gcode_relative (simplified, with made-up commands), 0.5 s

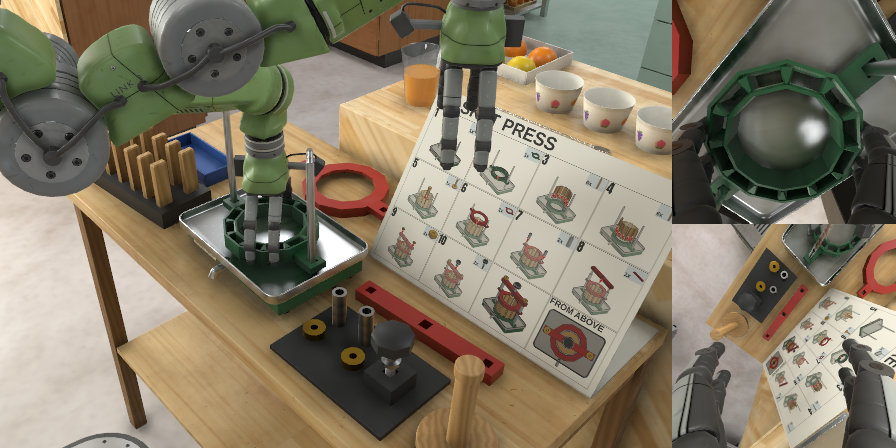R 570 -330 344, 0 1 -100, 64 77 1, 126, tips 18 -74 147, 18 74 147, -18 74 147, -18 -74 147. L 466 -32 58, 0 0 -100, -62 -78 0, 126, tips 19 81 141, 18 -81 141, -18 -80 141, -18 80 141. Base. Camera 31 -854 728, 46 67 -58, 83 -56 1

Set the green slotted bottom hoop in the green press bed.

T2 G91 G1 X-0.2 Y0.6 Z-7.1
T2 M100 (thumb) 1.7 37.8 -9.7
T2 M100 (index) -2.0 -56.2 -9.9
T2 M100 (middle) -2.0 -52.3 -9.9
T2 M100 (ring) -1.5 56.3 -9.9
